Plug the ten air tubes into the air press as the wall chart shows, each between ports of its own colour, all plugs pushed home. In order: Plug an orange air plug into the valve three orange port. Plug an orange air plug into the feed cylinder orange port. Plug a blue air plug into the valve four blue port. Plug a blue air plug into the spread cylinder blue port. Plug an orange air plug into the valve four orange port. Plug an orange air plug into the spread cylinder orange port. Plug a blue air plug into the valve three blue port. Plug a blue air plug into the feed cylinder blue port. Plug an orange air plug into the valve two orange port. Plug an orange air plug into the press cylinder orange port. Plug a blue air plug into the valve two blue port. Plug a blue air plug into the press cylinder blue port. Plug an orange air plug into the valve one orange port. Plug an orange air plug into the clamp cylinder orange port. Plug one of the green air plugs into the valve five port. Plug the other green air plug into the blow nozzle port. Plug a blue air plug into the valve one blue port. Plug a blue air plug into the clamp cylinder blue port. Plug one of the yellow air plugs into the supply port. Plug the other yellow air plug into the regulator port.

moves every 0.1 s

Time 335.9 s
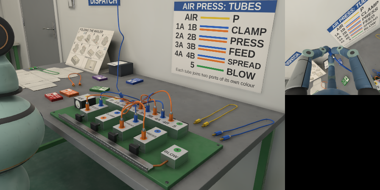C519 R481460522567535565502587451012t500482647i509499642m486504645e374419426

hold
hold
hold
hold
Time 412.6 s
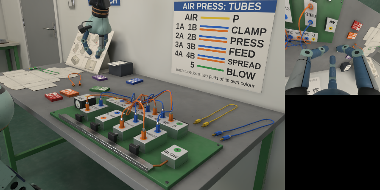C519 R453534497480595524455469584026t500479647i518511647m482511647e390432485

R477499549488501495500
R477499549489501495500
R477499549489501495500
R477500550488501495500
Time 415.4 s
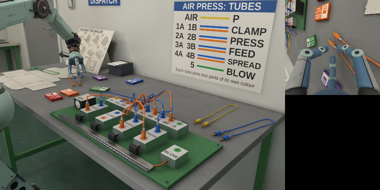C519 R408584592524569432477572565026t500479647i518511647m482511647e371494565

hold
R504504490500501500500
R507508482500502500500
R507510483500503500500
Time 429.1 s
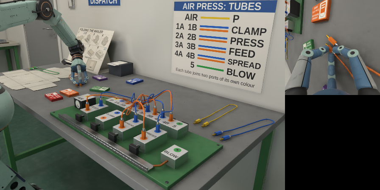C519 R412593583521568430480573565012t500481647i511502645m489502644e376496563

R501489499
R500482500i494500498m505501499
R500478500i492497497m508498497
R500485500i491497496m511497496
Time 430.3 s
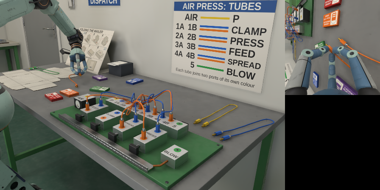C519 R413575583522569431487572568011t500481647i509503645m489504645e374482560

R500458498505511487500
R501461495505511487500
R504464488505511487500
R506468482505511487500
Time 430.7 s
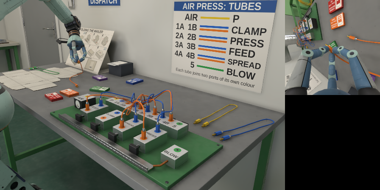C519 R413558580525570433513566574011t500481647i509503645m489504645e372467554

R507472478505511487500
R507476475505511487500
R508479474506511487500
R508482473506511487500
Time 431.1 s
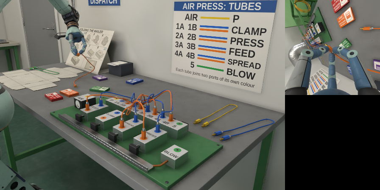C519 R417547569528570435538554575011t500481647i509503645m489504645e372454544

R508484472506512488500
R508485472506512488500
R509486472506511487500
R509487473506511487500
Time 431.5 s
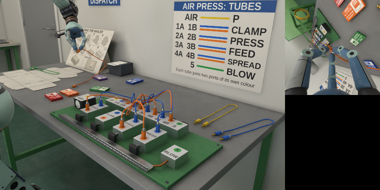C519 R421540557530571437560537571011t500481647i510503645m489504645e371444534

R509488472506511488500
R508489472506511488500
R508489473506511488500
R508489473507511488500
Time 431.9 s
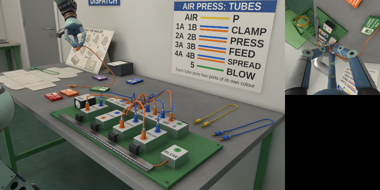C519 R424535544533571438577518561011t500481647i510503645m490504645e370436525

R509489473507512488500
R509490473507512488500
R510491473507511488500
R511492473507511489500
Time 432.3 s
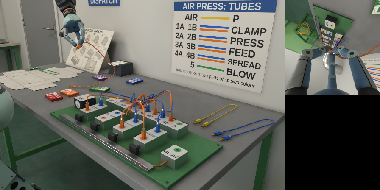C519 R429531532536572440588496547011t500481647i510503645m490504645e368430515

R511493473507511489500
R513494474508511488500
R515496474508511488500
R516497474508512489500
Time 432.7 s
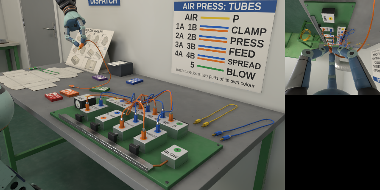C519 R435528520538572442592475529011t500481647i510502645m490504645e366427508

R517499475508512489500
R519501476508511489500
R520503477508511489500
R521505478508511488500
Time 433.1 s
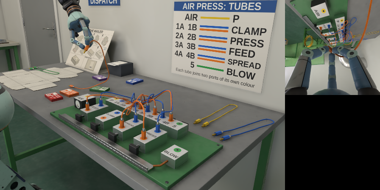C519 R443529509540573445590457508011t500481647i510502645m490504645e367426503

R523507479508511488500
R524509480508511489500
R526512482508511489500
R527514484509511489500
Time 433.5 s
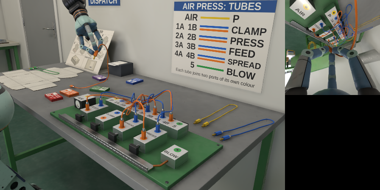C519 R454533500543573446581443487011t500481647i510502645m490504645e373427503

R527515485509511489500
R528516486509511489500
R529518486509511490500
R530520486510511490500
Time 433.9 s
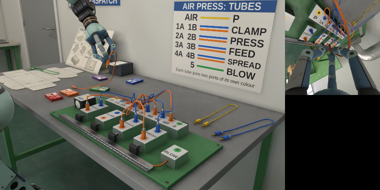C519 R467540494545573449567434465011t500481647i510502645m490504645e383432503

R531523486510511489500
R530525486509511490500
R527526488508509492500
R522527490506507493500
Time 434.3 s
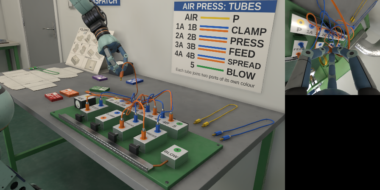C519 R480551487547573451549432446011t500481647i510502645m490504645e395440503

R514526493
R506522498
R501513500
hold
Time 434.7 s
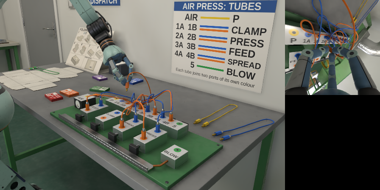C519 R484560485548573451545432443011t500481647i510502645m490504645e402446503

hold
R500500500
hold
R500501500501500499500
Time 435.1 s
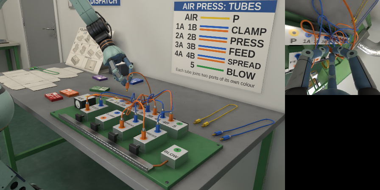C519 R484560486548573451545432443011t500481647i510502645m490504645e402446503

R500506500
R500512500501500498500
R501515501501500497500
R500515501502500497500
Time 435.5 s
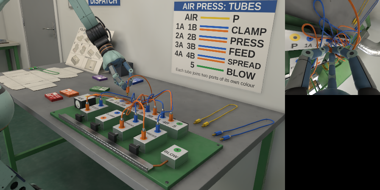C519 R484565486551572453543431441011t500481647i510502645m490504645e405448504

R500515500502500497500
R500514500
R500509500501500499500
hold
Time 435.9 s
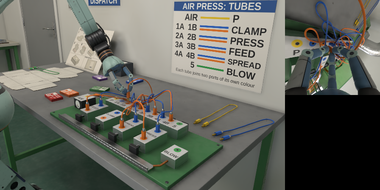C519 R484570486553572454541431440011t500481647i510502645m490504645e407451505

hold
hold
hold
hold
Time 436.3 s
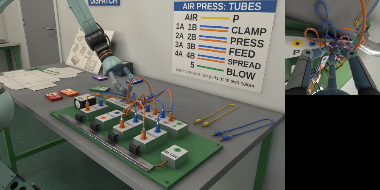C519 R484570486553572454541431440011t500481647i510502645m490504645e407451505

hold
hold
hold
R500503501
R500505501
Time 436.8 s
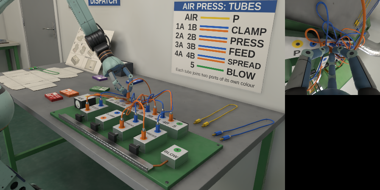C519 R484571486553572454541431440011t500481647i510502645m490504645e407452505

R500506500
R500506500
R500505500501500501500
R500505500502500503500
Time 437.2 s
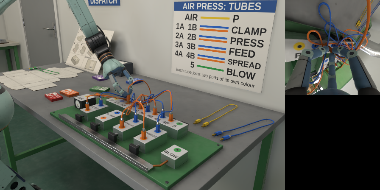C519 R484573486552573455542432439011t500481647i509502645m490504645e409453505

R500506500506500507500
R499506500508500509500
R499508500506500506500
R499509501
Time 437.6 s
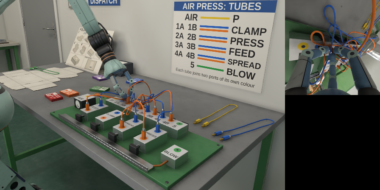C519 R484576486545580461547441434012t500481647i510504646m491507645e409453502

R499510501i489496494
R499511501i488496494m510493494
R499511501m509491494
R500510501i488496494m510492494
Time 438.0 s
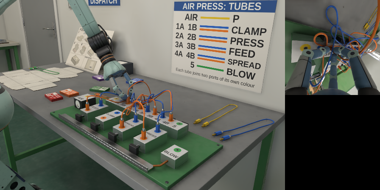C519 R483578487545580461547441434011t500484646i511505646m490508645e410454503

R500509500
hold
hold
R501502500t500494502i508506500m492502501
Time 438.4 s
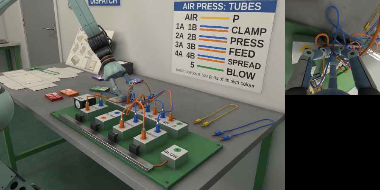C519 R483578487545580461547442434010t500485645i510505646m490508646e410454503

R500499500t500493502i510507500m490502501
R500498500t500492503i511508501m489503502
R500498499t500492503i505503501m495502501
R501497498t500492503i500500501m500501500
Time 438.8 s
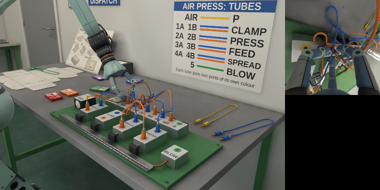C519 R483577487545581461548442434027t500481646i519512647m480510647e410453503

R502496498
R503495497m502499500
R503494497
Rt500499500
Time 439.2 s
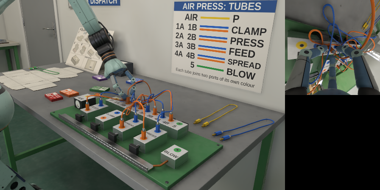C519 R484575485545581461548442434028t500476648i518511647m482510647e409452502

Rt500502500m501500500
Rt500504499
Rt500504499
Rt500507499i494496500m507496500
Ri485491492m515491492
hold
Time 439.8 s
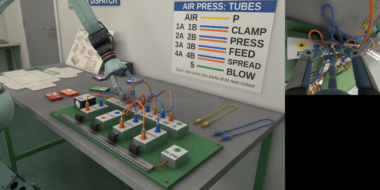C519 R484575486545581461548442434015t500483647i513507646m488507646e409452502

Ri485492491m514492491
Ri486493490m514493490
Ri485494490m515494490
hold
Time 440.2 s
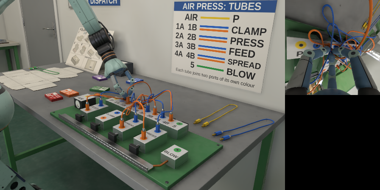C519 R484575485545581461548442434008t500483647i509503643m491503643e409452501

Ri486495491m515495491
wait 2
R501502499
R502504498
R501505499
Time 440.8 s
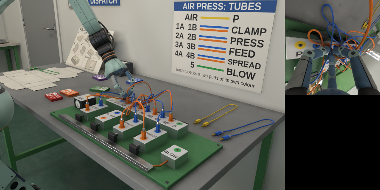C519 R485575485545581461548442434008t500483647i509503643m491503642e409452501

R501507500
R501509500
R501511500
R501509498m514494492
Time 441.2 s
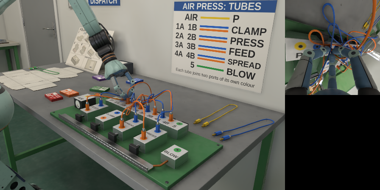C519 R485576485545580461547442434008t500484647i509503643m492504642e410453502

R501508497
R502508500
R503509503
R502509502
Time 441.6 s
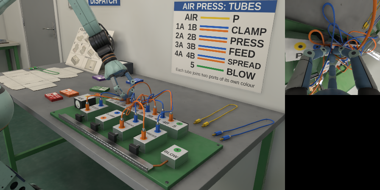C519 R485576485545580461547441434008t500484647i509504642m491505642e410453502

R500509501
hold
hold
R500503501t500494499i507505503m494503503
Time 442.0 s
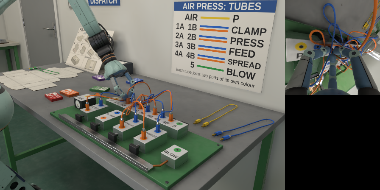C519 R484576485545580461547441434008t500484647i509505643m492506642e410453502

R500499501t500493500i512507505m487506506
R500498501t500495500i513508505m485507505
R500497500i509505503
R499497501t500499500i501501500m498501500
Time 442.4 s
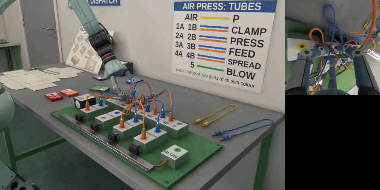C519 R484576486545581461548442434030t500479647i521512647m479512647e409453502

R498496502i498499499m502499499
R494494505
R490492508t500501500m502499499
R489490509t500501500
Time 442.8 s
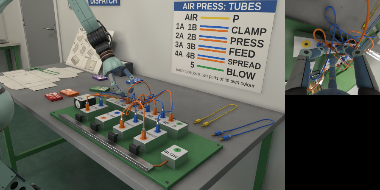C519 R482573488545581461548442434028t500478646i519511646m480511647e407450503

R490488509m501500500
R490486509
R490482508
R492477507
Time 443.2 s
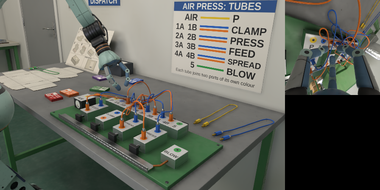C519 R477566492545581461548442434027t500479646i519511646m481511647e401445504

R494474505
R497471503
R499472502
R499483500
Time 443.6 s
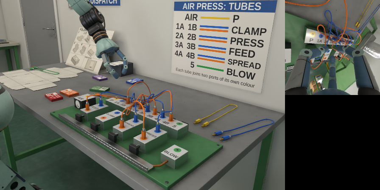C519 R475554493545581462548442434027t500479646i519511646m481511647e393438502

hold
R501500500
hold
R500498501
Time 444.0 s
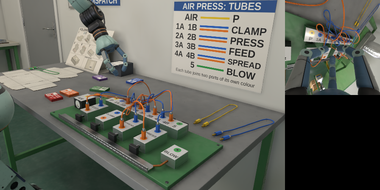C519 R475553493544581461548442434027t500479646i519511646m481511647e392437502

R498488503502500503500
R496478506504499506500
R491479514507499509500
R487484524510499512500
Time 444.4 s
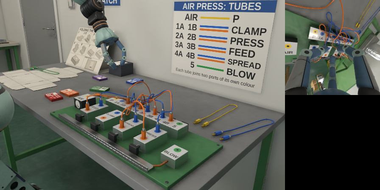C519 R473546497538586467553450431027t500479646i519511646m481511647e387433500

R485490528512498513500
R486495527512498513500
R486498526512499514500
R486499525512499514500
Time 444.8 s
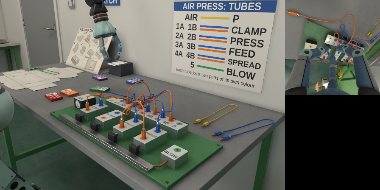C519 R466543509520597484562475426027t500479646i519511646m481511647e385432499

R487501524513498514500
R487504524513498514500
R487508522512498514500
R488511521513498514500
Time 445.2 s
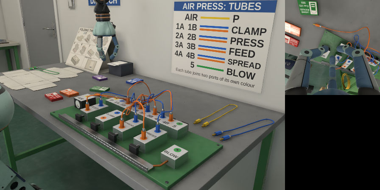C519 R459544521501600502567501426027t500479646i519511646m481511647e389434499

R490516519513499514500
R491520516513499514500
R492523514513498513500
R493526511513498513500
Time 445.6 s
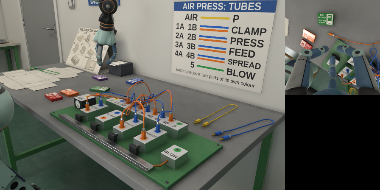C519 R455552529481596521566529431027t500479646i519511646m481511647e398441500

R494529508513499513500
R496531506513499513500
R498533504513499513500
R499535503513498513500
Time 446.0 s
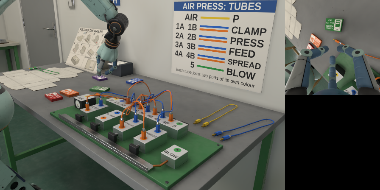C519 R452565533462584538559554440027t500479646i519511646m481511647e412455498

R500536501512498512500
R500537500511499511500
R500534499508500507500
R499527499
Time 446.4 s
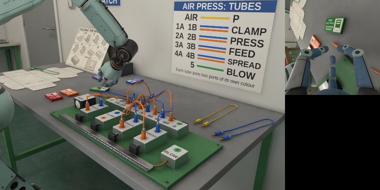C519 R452580533448570549550571451027t500479646i519511646m481511647e425474496

R499515500
R499505501500500500500
hold
hold
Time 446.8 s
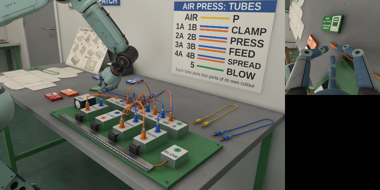C519 R452584533448569550550572452027t500479646i519511646m481511647e426477496

R495505505
R490510510500499500500
R491512509
R494513505501499500500
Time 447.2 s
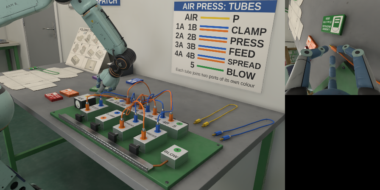C519 R449588536448569549550572452027t500479646i519511646m481511647e426478498

R496512503
R498510502
R499508501
R498508501
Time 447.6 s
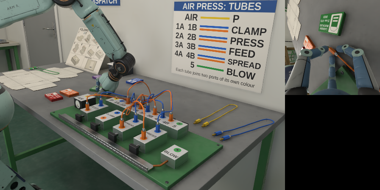C519 R448592537447569550551573453025t500479646i518509646m482508646e427481499

Ri500502501
R498505501i500504502m500505502
Ri500506502m499506502
Rm499507502
Rt500505501i491499501m509499501
Rt500505500i486496495m514497495
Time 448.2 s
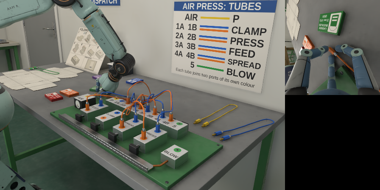C519 R448592537448569550551572453022t500480647i517506646m483506646e427481499

Rt500505500i487497495
Ri494500498m506500498
Ri496503500m504503500
Ri496504500
Ri497504500m503504500
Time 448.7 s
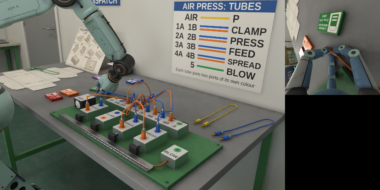C519 R448593537447569550551573453011t500485647i512503645m487503645e427482499

hold
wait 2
R499496500
R499489500
R500482500i495500498m505500498
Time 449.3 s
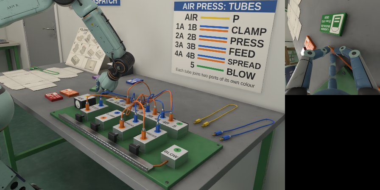C519 R447590537447569550551572453012t500485647i511507645m489507645e427480499

R501478500i495499498m505499498
R500486500i493498498m507498498
R500495500i492498498m509498497
Ri491498497m510498497
